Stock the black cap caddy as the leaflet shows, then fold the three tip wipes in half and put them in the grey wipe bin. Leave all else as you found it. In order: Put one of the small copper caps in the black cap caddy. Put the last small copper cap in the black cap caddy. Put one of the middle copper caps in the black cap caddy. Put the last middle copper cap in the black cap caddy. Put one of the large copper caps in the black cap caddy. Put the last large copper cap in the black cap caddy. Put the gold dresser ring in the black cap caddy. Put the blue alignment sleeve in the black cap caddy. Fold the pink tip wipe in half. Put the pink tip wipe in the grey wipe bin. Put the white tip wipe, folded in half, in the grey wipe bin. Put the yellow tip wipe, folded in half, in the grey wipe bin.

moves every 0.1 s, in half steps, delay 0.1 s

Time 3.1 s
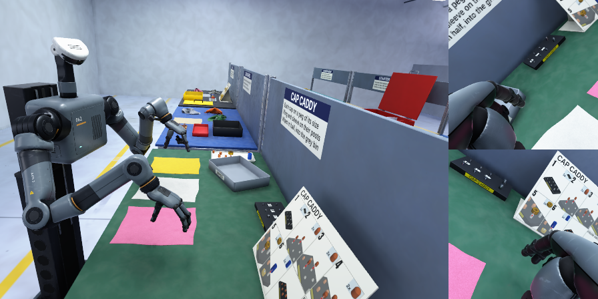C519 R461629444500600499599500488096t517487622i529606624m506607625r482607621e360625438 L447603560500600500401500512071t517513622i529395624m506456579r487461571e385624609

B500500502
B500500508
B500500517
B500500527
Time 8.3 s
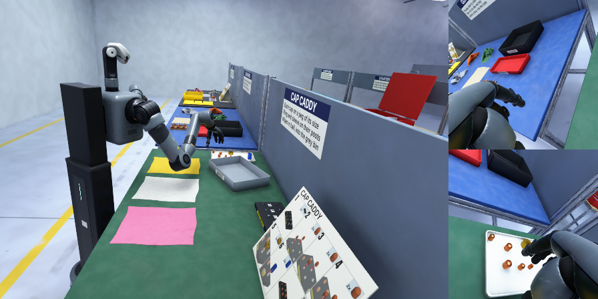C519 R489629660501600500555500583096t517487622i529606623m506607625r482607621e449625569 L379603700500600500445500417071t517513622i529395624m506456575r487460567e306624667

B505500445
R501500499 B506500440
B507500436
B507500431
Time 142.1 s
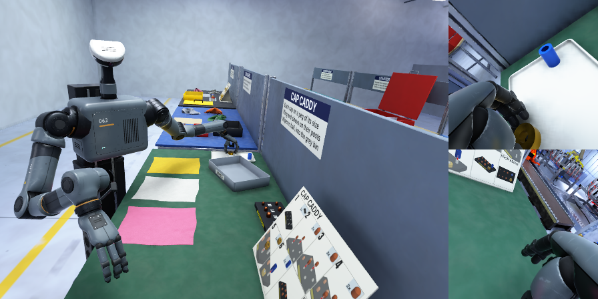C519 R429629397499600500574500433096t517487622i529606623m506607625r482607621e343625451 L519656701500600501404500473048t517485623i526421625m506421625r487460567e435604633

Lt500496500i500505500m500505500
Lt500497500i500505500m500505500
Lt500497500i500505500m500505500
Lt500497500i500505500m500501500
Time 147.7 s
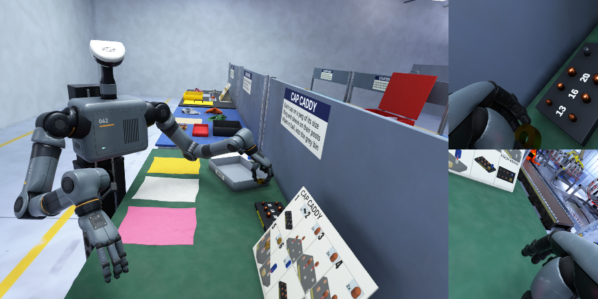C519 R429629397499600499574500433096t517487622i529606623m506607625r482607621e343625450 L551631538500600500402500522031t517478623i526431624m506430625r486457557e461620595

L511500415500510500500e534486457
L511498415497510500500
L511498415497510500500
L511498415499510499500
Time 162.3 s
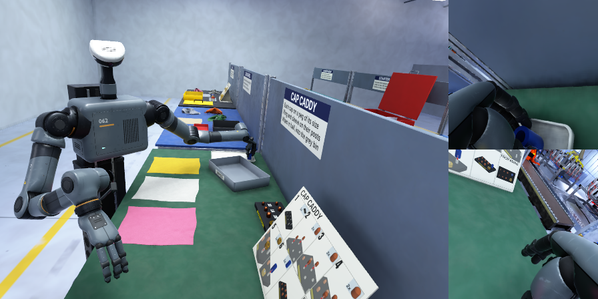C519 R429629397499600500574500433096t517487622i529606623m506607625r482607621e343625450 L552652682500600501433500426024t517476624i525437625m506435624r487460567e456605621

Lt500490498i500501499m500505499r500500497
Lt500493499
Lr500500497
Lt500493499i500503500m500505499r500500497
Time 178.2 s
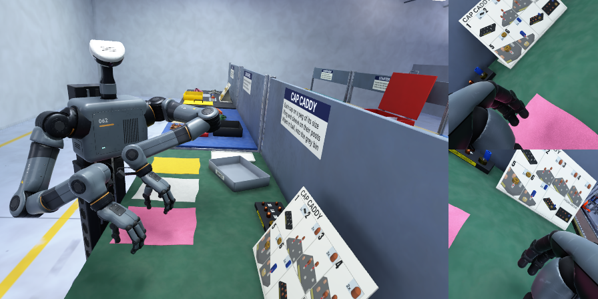C519 R433633421501600500598500479055t517511624i527583625m506583624r484583621e336627455 L444633471500600500402500522055t517489624i527417625m506418625r487460567e486560534

R497494508 B464498555
R497492511 B459498562
R500496506499498501500 L499498504 B458498560
L501500499 B463498554
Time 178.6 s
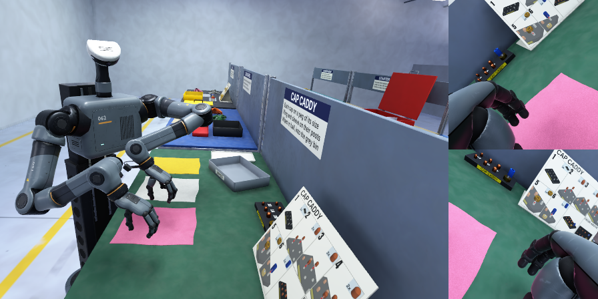C519 R439633442501600500600499494055t517511624i527583625m506583624r484583621e338627460 L442633493500600500400500506055t517489624i527417625m506418625r487460567e474561560

R500504494500500500500 B472499541
B484499523
R503502494 L503502494
hold
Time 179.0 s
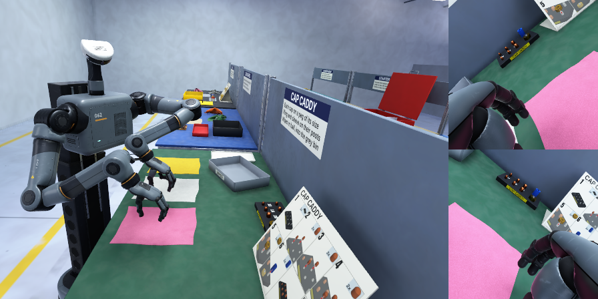C519 R441633460500600499600500507055t517511624i527583625m506583624r484583621e339627464 L437633511500600499400500493055t517489624i527417625m506418625r487460567e461560582

R501504496
hold
hold
R499498501
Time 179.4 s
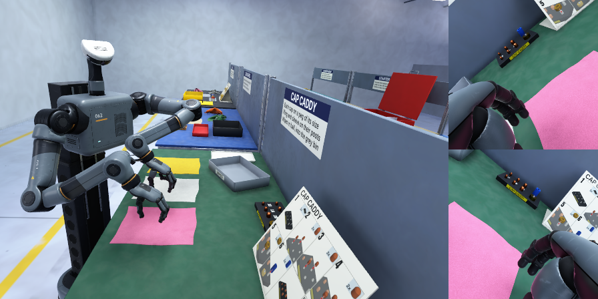C519 R441633459500600500600500507055t517511624i527583625m506583624r484583621e339627464 L438633510500600500400500493055t517489624i527417625m506418625r487460567e461561581

hold
hold
hold
hold
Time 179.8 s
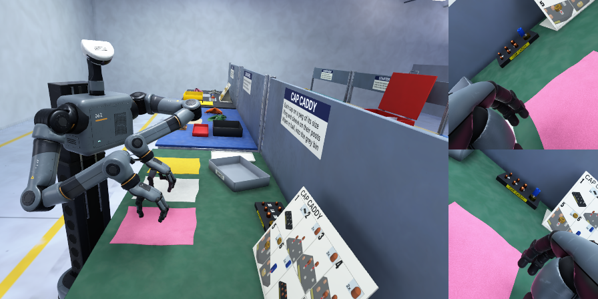C519 R441633459500600500600500507055t517511624i527583625m506583624r484583621e339627464 L438633510500600500400500494055t517489624i527417625m506418625r487460567e461561581

R499504501 L499504501
R500512500 L500512500
R500524500 L500524500
R500532500 L500534500
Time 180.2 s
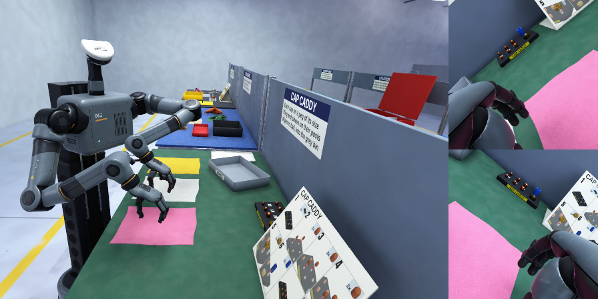C519 R441634459500600500600500507055t517511624i527583625m506583624r484583621e338627464 L438634510500600500400500493055t517489624i527417625m506418625r487460567e461561581

R500538500 L499540501
R500544500500500497500 L499546501500500497500
R500548500 L500548500
R500548500 L500548500e494520489
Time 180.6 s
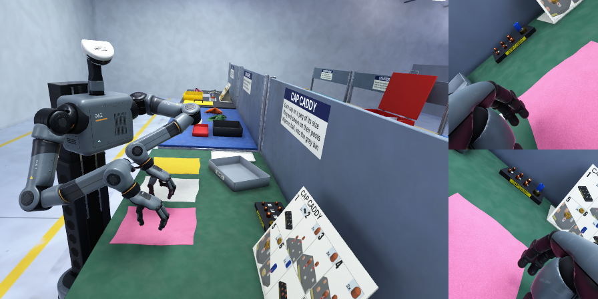C519 R441643459501600500600499507055t517511624i527583625m506583624r484583621e335628467 L438643510501600500400501494055t517489624i527417625m506418625r487460567e461566579

R500544500 L500542500e494516489
R500536500 L499536501e496516493
R500526500 L499526501
R500514500 L499516501
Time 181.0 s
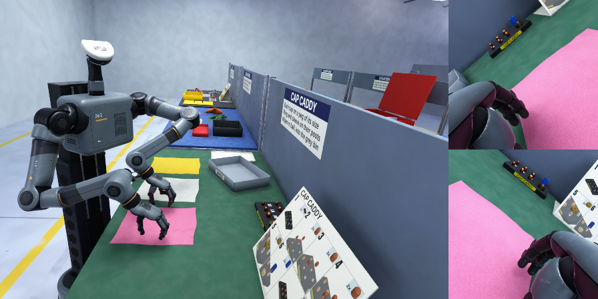C519 R441653459501600500600499507055t517511624i527583625m506583624r484583621e332629469 L438653510502600500400502493055t517489624i527417625m506418625r487460567e460570577

hold
hold
hold
hold
R500502500 L501500499
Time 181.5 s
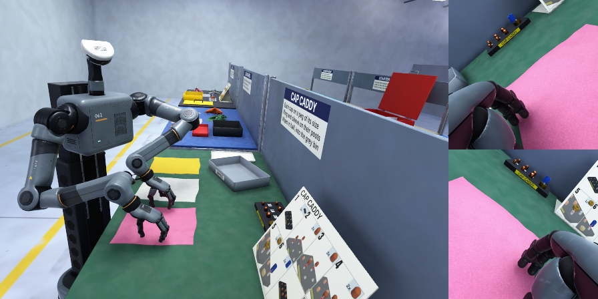C519 R441654458501600500600499507055t517511624i527583625m506583624r484583621e332629470 L438655510501600500400501494055t517489624i527417625m506418625r487460567e459572577

R500502500501502499500 L501502499
R500504500 L500504497
R500506500 L500506497
R500510500 L500508497
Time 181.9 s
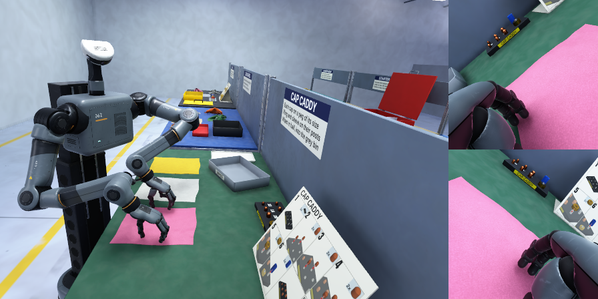C519 R441655458502600501600498506055t517511624i527583625m506583624r484583621e332630470 L438655510501600500400501494055t517489624i527417625m506418625r487460567e459572577

R500510500 L500508497
R500508500 L500508497
R499508499 L500506497
L499506499
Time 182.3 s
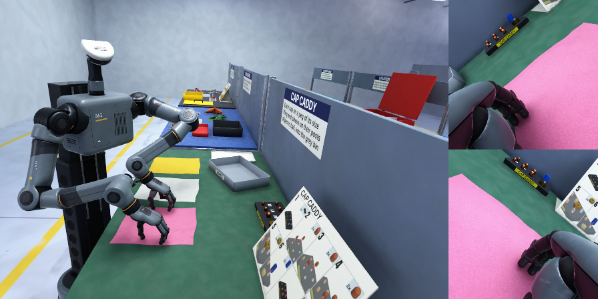C519 R441657458502600501600498506055t517511624i527583625m506583624r484583621e331630470 L438657509502600500400501494055t516489624i527417625m506418625r487460567e459573576

R501504499 Lt501500500
R501504499
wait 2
Rt500505500i500495500m500495500r500495500 Lt501495500i500505500m500505500
hold
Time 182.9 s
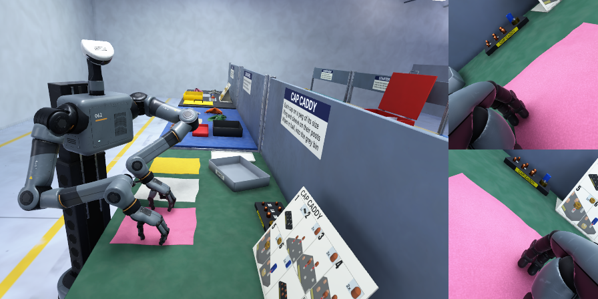C519 R441657458502600500600498506055t517511624i527583625m506583624r484583621e331630470 L438657509501600500400501493055t516489623i527417625m506417625r487460567e459573576

Ri500495500m500495500r500495500 Li500505500
Rt500505500i500495500m500495500r500495500 Lt501495500i500505500m500505500
Ri500495500m500495500r500495500 Li500505500m500505500
Rt499500500i500495500m500495500r500495500 L501506499500500500500i499505500m500505500
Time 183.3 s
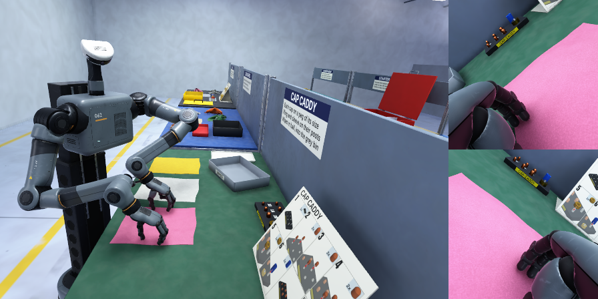C519 R441657458501600500600499506048t517512624i526577625m506577624r485577621e331630470 L438657509502600500400502494050t516487623i526423625m506420625r487460567e459573576

Ri499495500m500495500r500495500 Lt501495500i499506500m500505500
Ri499495500m500495500r500495500 Lt501500500i499506500m500506500
Ri499495500m500495500r500495500 Li499506500
Ri499494500m500495500r500495500 Li499506500m500501500
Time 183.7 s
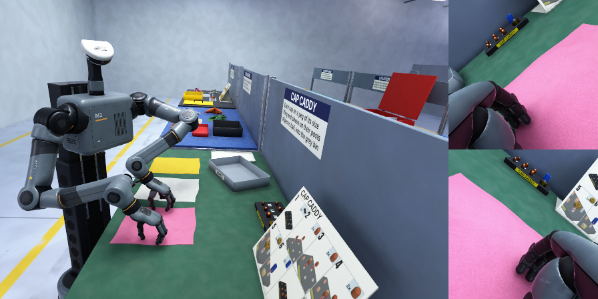C519 R441657458501600500600498506042t517512624i526570625m506570624r485570621e331630470 L438657509502600500400502494045t516487624i526429625m506422625r487460567e459573576

Rt500501500i499494500m500495500r500494500 Li499507500
Ri499494500m500495500r500494500 Li499508499
Ri499494500m500495500r501494500 Lt501494500i500505499m500503499
Ri499494500m500495500r501494500 Lt501483498i499510497m500509498r500500498
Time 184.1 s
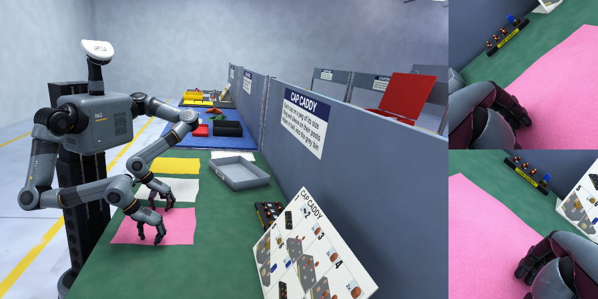C519 R441657458501600500600499506036t517512624i525563625m506564625r486564621e331630470 L438657509503600500400503493043t516488624i525433626m506423625r487460567e459573576

Ri499494500m500495500r501494500 L494508500501500501500t502474495i499514495m500513496r500500497
Ri499494500m500495500r501494500 Lt503471493i499514495m500512496
Ri499493500m500495500r501494500 Lt502476494i499510497m500510497r500500497
Ri499493499m500495500r501494500 Li499507499m500507499r500500497
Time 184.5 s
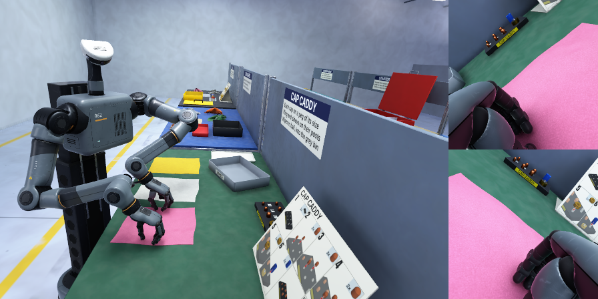C519 R441657458502600501600498506028t517512624i524556625m506558625r487556621e331630470 L437657509502600500400502493009t518467620i524446621m506436621r487460564e458574575

Ri499493498m500495500r501494499 Lt498513505i501492504m500496504r500500503
Rm500495500r500495499 Lt499509505i500496503m500497504
Rm500494500 Lt499505504i500497503m500499503r500500504
Rt500511499i500501500m500499499 Lt500500502i500500502m500502502
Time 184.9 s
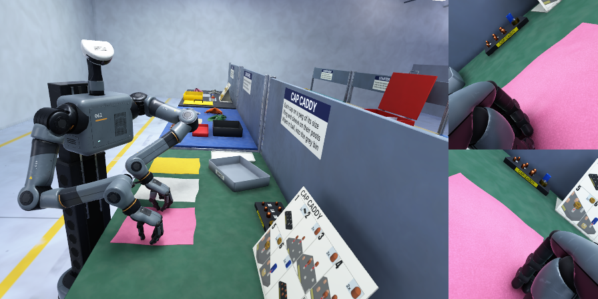C519 R441657458502600500600498506022t517512624i524548624m506552625r487549621e331630470 L438657509502600500400502493007t517466622i524446623m506438623r487460565e459573575

R501500499t500522497i500495498m500497498 L501500499t500498501i500502501m500503501
Rt502531494i499489495m500494496 Lt500497500i500504500m500505500
Rt502530492i499486494m500492497 Lt500496500i500505499m500506499
Rm500493497 Lt500495500m500506500
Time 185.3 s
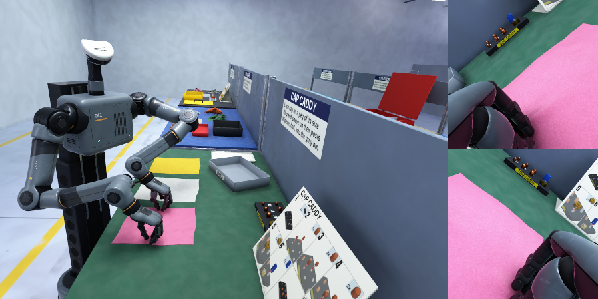C519 R441657458502600501600498506000t517531622i523543622m506548623r487548621e331630470 L438657508502600500400502493004t517464623i524448625m506441625r487460566e459573575

Rm500495499 Lm500505500
Rt503518494 Lt500494500i500502500m500505500
L501504501t500494500m500505500
Rt503518494 Lt500497499i500499500m500498500
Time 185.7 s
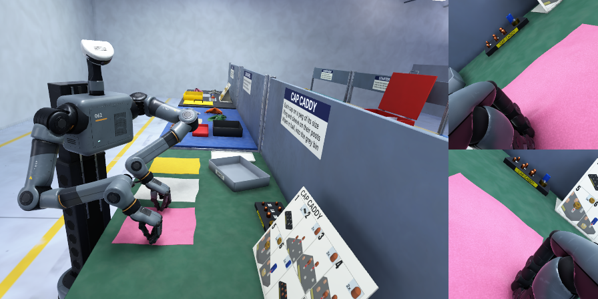C519 R441657458502600501600498506000t516535621i523543622m506543622r487548621e331630470 L438657508502600500400502493000t516462624i524450625m506447625r487460566e459573575

R501496501t502507499i500501500m500508502r499510504 L501500501t501505499i501490500m500491500
R501490501t501485504i503532506m500536507r498529506 L503494503t501513498i501485500m500485500
R503486503t499457501i505557502m500553504r496549502 L501488501t501519498i502481500m500484500
R500486503499500499500t500456500m500549500r496546497 L500486500500500497500t500518499i502481500m500483500
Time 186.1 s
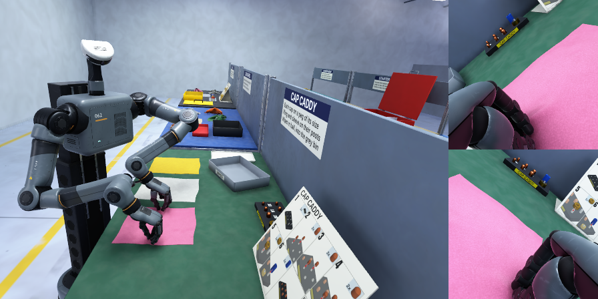C519 R441656458502600501600498506002t516534623i524549624m506554626r486559625e332630470 L438656509502600500400502493008t517466624i524442625m506441625r487460566e459573576

R499490501t501470497 L500490500t499517500i502482500m500482500
R500496500t501486497i502518496m500515497r499513496 Lt499516501i502482500m500481500
Rm500507498r499505498 Lt500517501i502482500m500482500
Lt500517501i502483500m500482500
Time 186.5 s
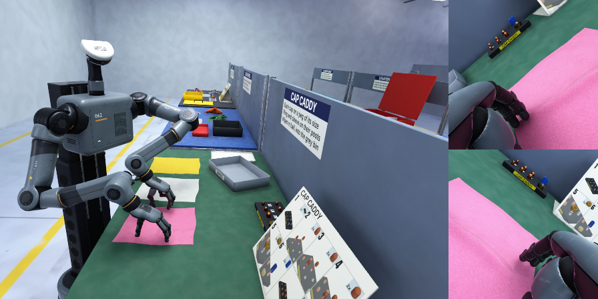C519 R441654459503600500600497506094t517491623i528598626m506603626r482604622e332630470 L438654509503600500400503493053t517488623i527419625m506419625r487460566e459572576

Lt501515500i501486500m500483500
L499500501t500514497i501490499m500486499
Lt500509498i501493499
Li500496499m500496500
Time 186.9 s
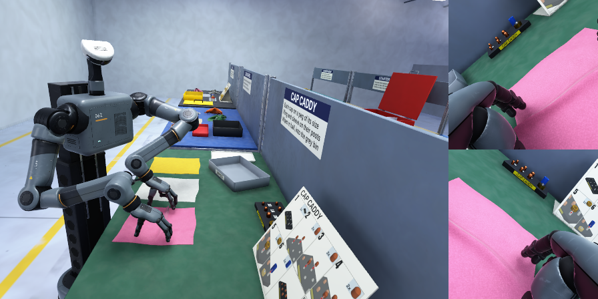C519 R442654459502600500600498506096t517487622i529604624m506607625r482607621e332630470 L438654509503600500400503493094t517508623i529398625m506397625r487460566e459572576

hold
hold
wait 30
R500502500 L501502499
R500506500 L504504499
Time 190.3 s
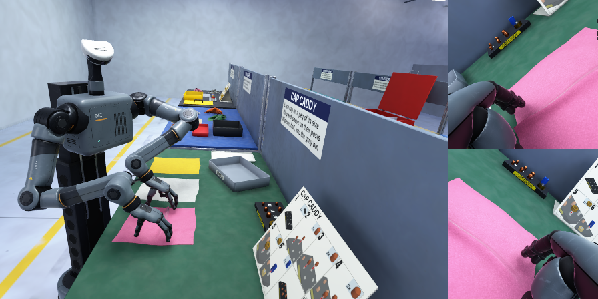C519 R442654459502600500600498506096t517487622i529604624m506607625r482607621e332630470 L438654509503600500400503493096t517513622i529395624m506393625r487460566e459572576

R499512501 L506510497499500501500
R500516503 L508514497500500503500
R500514503 L507512499
R500508500 L503508500
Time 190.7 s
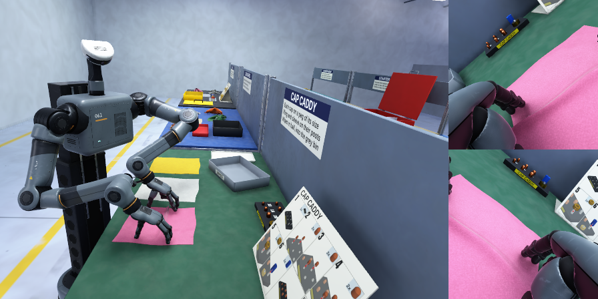C519 R442657459502600500600498506096t517487622i529604624m506607625r482607621e331630471 L439656508502600500400502493096t517513622i529395624m506393625r487460566e459573576

R500504500
hold
R500500500501500501500
hold
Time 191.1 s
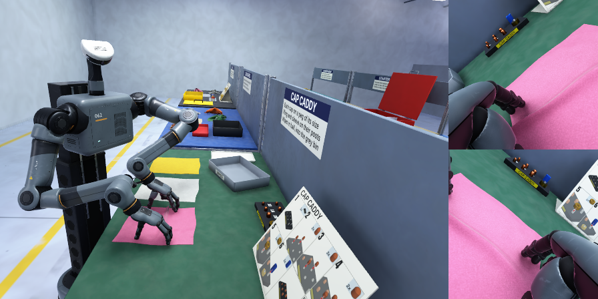C519 R442658459502600500600498506096t517487622i529604624m506607625r482607621e331630471 L440657508502600500400502493096t517513622i529395624m506393625r487460566e459573576

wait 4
Rt500502501i500498501m500497500r500497500 Lt500490502i500503501m500503500
Rt500508502i499492501m500492500r501491500 Lt500485502i499508501m500509500
Rt500511502i499489501m500488500r501487500 Lt500483502i499511501m500512500
Rt500514501i499489500m500488500r501488500 Lt500486500i499509499m500512500
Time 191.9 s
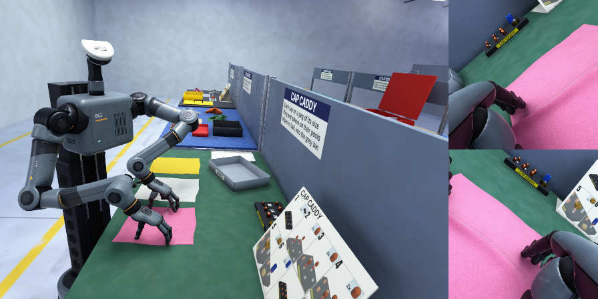C519 R442658459502600501600498506096t517489622i529601625m506604625r482603621e331630471 L440657508502600500400502493093t516506623i528400625m506395624r487460566e459573576

Ri499491499m500488500r501488500 Lt500487500m500512500
Ri499491499m500488500r501488500 L501502499t500493500i499507499m500512500
Rt500501500i499490500m500488500r501490500 Lt500492500i499510500m500512500
Rt501498500i500498500m500499500r500495500 Li500501500m500499500
